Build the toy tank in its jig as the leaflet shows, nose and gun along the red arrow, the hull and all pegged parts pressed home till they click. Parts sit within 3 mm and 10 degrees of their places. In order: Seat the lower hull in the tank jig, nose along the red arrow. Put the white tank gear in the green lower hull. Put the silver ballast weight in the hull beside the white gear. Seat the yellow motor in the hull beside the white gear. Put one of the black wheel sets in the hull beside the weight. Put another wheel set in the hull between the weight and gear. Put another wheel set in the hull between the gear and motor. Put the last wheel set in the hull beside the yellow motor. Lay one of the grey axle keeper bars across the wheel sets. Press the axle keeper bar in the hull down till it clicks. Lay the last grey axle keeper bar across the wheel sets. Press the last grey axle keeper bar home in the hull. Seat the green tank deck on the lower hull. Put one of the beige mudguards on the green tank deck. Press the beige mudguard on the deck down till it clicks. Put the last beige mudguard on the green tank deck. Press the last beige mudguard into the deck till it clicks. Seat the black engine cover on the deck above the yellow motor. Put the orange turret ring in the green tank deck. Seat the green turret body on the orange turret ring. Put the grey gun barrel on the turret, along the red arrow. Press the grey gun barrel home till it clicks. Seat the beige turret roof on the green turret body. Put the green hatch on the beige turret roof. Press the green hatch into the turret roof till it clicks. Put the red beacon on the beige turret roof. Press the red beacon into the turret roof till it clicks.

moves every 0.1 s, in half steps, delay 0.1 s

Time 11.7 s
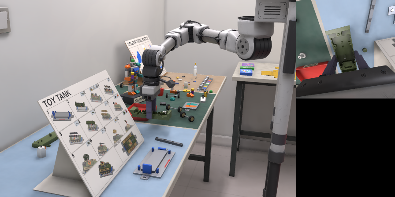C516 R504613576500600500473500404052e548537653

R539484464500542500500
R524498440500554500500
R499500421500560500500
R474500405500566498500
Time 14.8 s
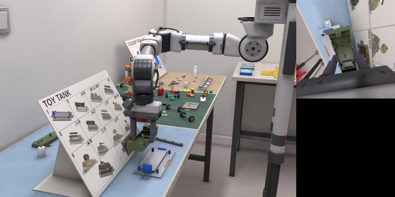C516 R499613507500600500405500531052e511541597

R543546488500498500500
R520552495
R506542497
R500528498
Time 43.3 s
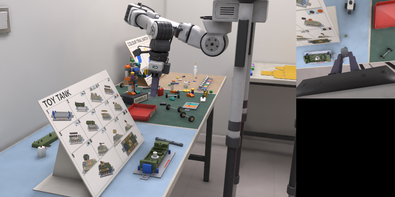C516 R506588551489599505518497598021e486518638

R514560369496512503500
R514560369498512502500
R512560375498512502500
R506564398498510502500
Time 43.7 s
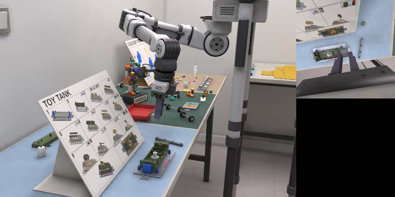C516 R509600525488599505526499596021e482523608

R500568427498508502500
R494562460
R494550483
R493534495
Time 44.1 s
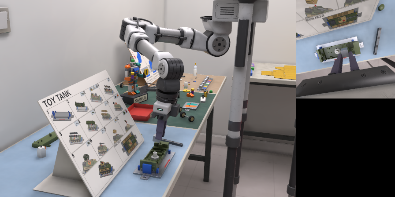C516 R510612512487599505531499595021e484531591

R496520499
R496510501
hold
hold
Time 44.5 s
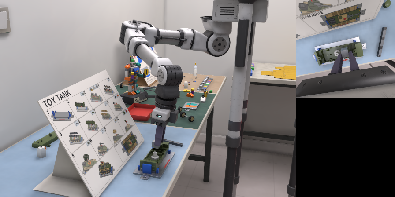C516 R509616512487599505530499595021e483534590

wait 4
R506512501500502502500e499514496
R512526500501502504500e501520490
R512530500e502516488
R506520499
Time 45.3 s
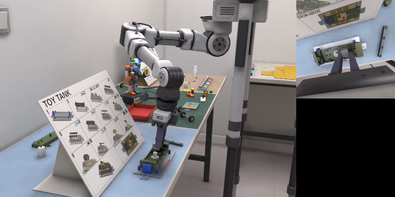C516 R510619512486599505531500595021e483536589

R504510499
R504504499
R504504499497500492500
R500504500494500485500
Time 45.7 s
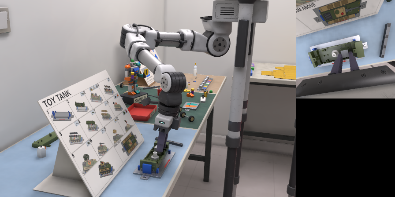C516 R511621512485599505531500595021e484537588

R496504501493500481500
R494502503493500483500
R496502501496500488500
hold
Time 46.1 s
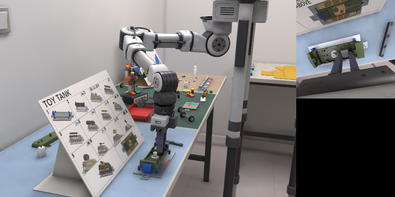C516 R511622512497600501531500595021e482540594

hold
hold
R498502500500500502510
R498502500500500500504
R498496500
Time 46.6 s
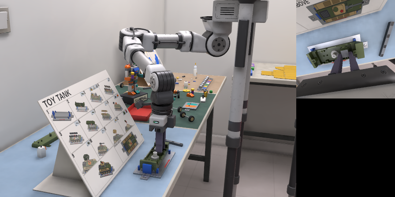C516 R511622512499600501531500595021e482541595

R498488500
R500472502
R501458504
R496446513500498502508
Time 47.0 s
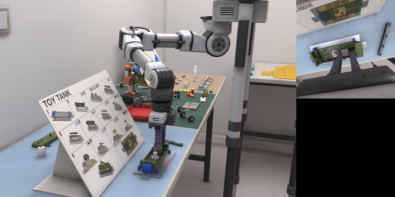C516 R510619512499600501531500595025e482540595

R488438532500496502500
R477442562500492502500
R463460594500486502500
R454478618501484504500
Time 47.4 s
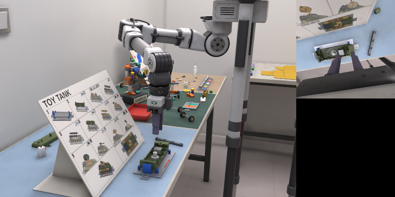C516 R507607520498600500528500596033e481533603

R452486628503482504500
R450486630503482504500
R450486632503482504500
R448488635503482504500
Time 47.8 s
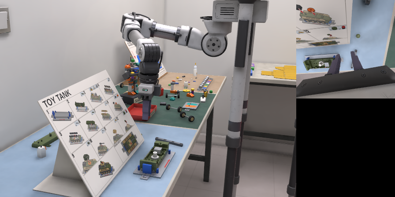C516 R497604546495600500515500599033e482528629

R448488633503482504500
R448486633503482504500
R450486632503482506500
R450486634505482505500
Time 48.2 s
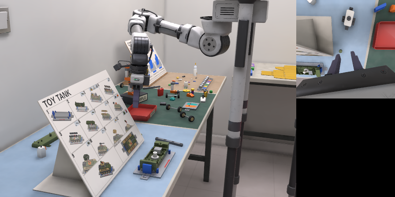C516 R487601572492600500503500600033e492525657

R450486632505482503500
R448486633505482503500
R448486633503482504500
R448486633503482504500
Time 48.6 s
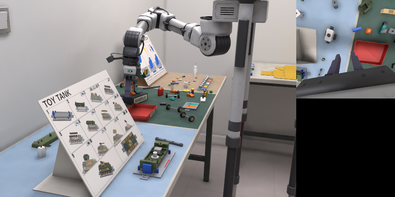C516 R477598598489599501490498599033e509523680

R450486632503482504500
R450486632505480505500
R450486632505480505500
R450484632505482505500
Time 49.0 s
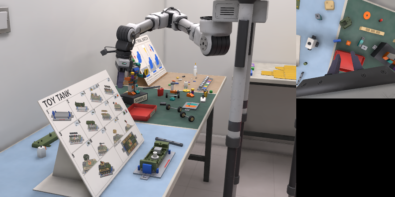C516 R467596624486599501478495597033e528524693

R450484632505482503500
R450486632505482503500
R450486630505482503500
R452488632503482506500
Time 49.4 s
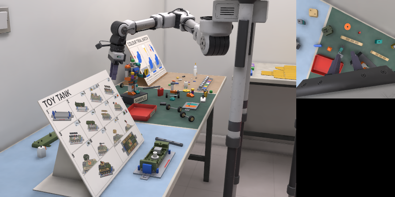C516 R456593651484599502466493594033e541526699

R454488632505482505500
R461496635505482505500
R473508635505480503500
R489524637505482503500
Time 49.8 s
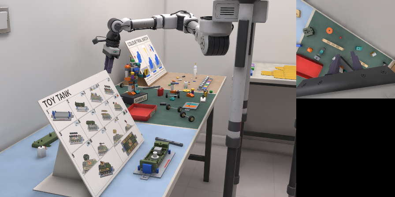C516 R448591677480598502455489589033e546529701

R505538635507482505500
R518550627507482505500
R529560621505484505500
R531564605505486503500
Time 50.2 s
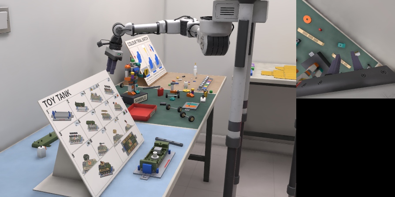C516 R448598700478598502446486583033e552536704

R526564585505490503500
R514558557502492502500
R503550532
R496538513
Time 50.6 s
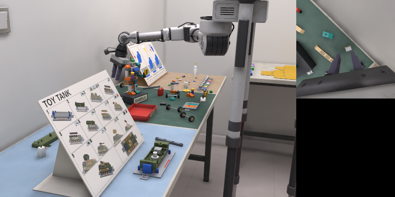C516 R453612719476597502439483578033e557544705

R495524505502500500500
R496512501
hold
R500502498
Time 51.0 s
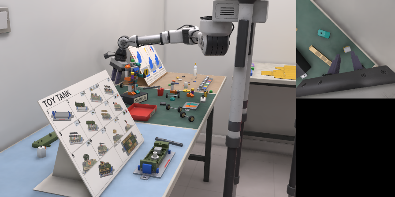C516 R452616720476597503439483577033e556547705

hold
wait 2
R496508503500496500500
R493520505500494500500
R485536508500490500500
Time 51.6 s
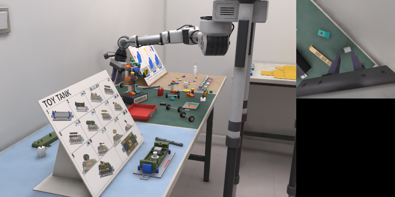C516 R452617720476597503438483577033e555547705

R483544510500488500500
R485542508
R490532503
R496516501
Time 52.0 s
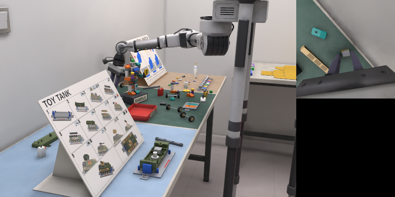C516 R449624721476597501433483573033e551552704

hold
R500500500
R500500500500500500483
hold
hold
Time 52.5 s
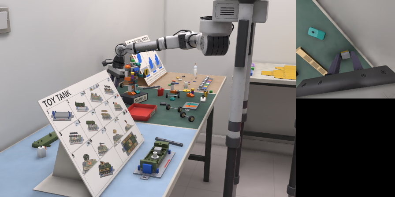C516 R449627721476597501433483573033e551553704

hold
hold
hold
R504484501
R508464501500500500490
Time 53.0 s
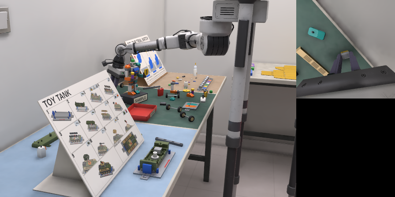C516 R449627721476597501433483573023e551553704

R518428497
R522404487
R523390464500504500500
R519396435500508498500e529444502
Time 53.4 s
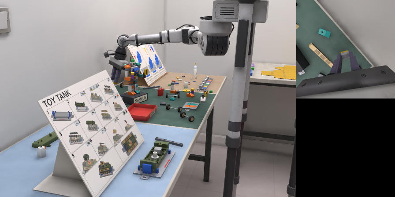C516 R452614721476597501434483573023e555546705

R513410405498512498500
R508424386498514498500
R503430376498516498500
R502432372500516498500
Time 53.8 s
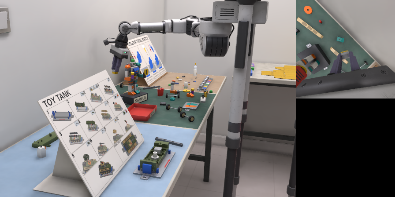C516 R455594701476597503440483578023e560535705

R502432374500516498500
R504434374498516498500
R504434374498516498500
R502432374498516498500
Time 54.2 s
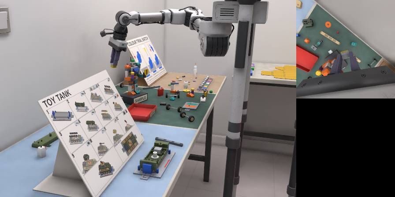C516 R456581676478597505449484585023e556524702

R502432374500516498500e448448475
R504434374498516498500e438476478
R504434374498516498500e432482475
R506440374498516498500e421498471
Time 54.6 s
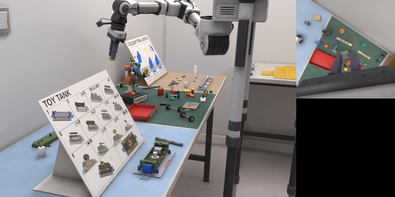C516 R457567651479598507459485590023e546514698

R512448369500516498500e419480459
R517464366500518498500e418476451
R525486365500518498500e414490448
R529506365500518500500e413496444
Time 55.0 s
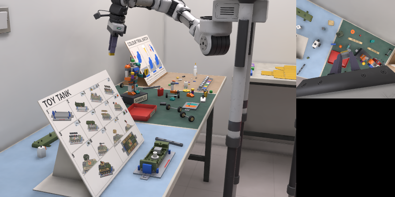C516 R459558626481598510470485594023e531511690

R536528368500518500500e421490439
R540538373500518500500e416502433
R545546374500518498500e409520426
R543550375498518498500e413514415
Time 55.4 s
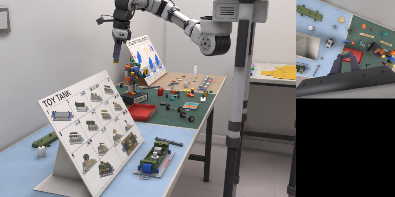C516 R467563599482598512482484597023e514510678

R541550375500518500500e421500402
R543550375500518502500
R545548374500518500500
R545550374498518500500
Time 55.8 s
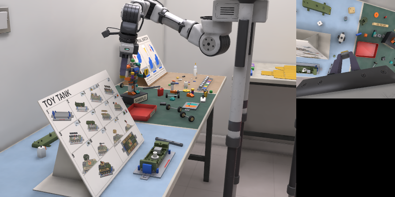C516 R476573575484597515494484598023e497511659

R543550375498516500500
R543550375500516500500
R545548374500518500500
R545548374500518500500e474532360
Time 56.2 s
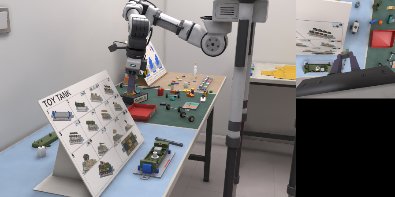C516 R485583550486597517505483598023e487512633

R545548374500516502500
R545548374500516502500
R543548375500516502500
R543548375498518500500
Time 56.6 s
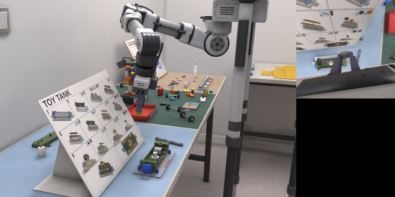C516 R494593525487597520517482597023e484518604

R541550377498516500500
R540552385500516502500
R532558411500512502500
R520564441500510502500
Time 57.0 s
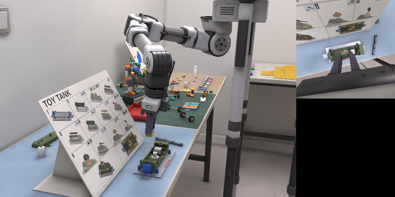C516 R502603501489597522528482594023e489527578

R504560473
R499548490498502500500
R496532501
R496520503
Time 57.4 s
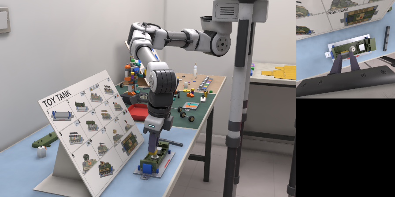C516 R504614496489597522532482593023e493534569

hold
R498502502
hold
hold
